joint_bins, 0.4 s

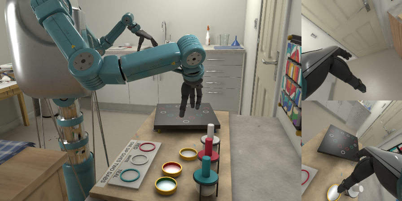R joints 30 45 -4 75 73 -89 -53, 463 -425 157, -14 0 -99, 64 76 -9, 96, tips 15 -12 123, 21 106 124, 4 106 125. L joints 23 43 -2 123 40 -96 23, 454 337 269, 0 0 -100, -100 0 0, 96, tips 15 12 123, 21 -106 124, 4 -106 125. Torso joints 396. Base. Camera 223 -1107 432, 16 94 -32, 98 -18 -4

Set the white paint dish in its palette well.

110 135 157 111 140 131 74 255 128 128 128 128 128 128 128 128 128 129 128 128 128 128 128 128 255 128 128 128 128 128 128 128 128 128 127 128 128 128
